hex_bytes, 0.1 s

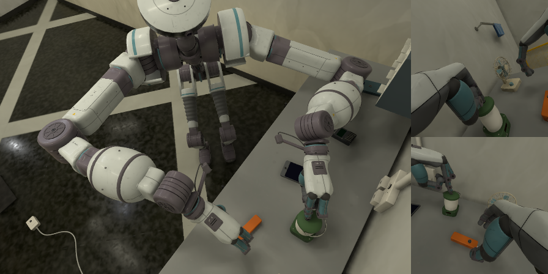R -28 764 166, 23 96 13, 65 -6 -76, 70, tips 21 13 153, 29 103 155, 6 103 154. L 188 733 191, -7 85 -53, -1 53 85, 0, tips 30 -53 100, 26 -59 153, 8 -54 93. Camera 875, -13 83 55, 99 16 0

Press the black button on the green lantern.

80080080080080080068B8008008008008008008008008007FD81281C800800800FFF800800800800800800800800800
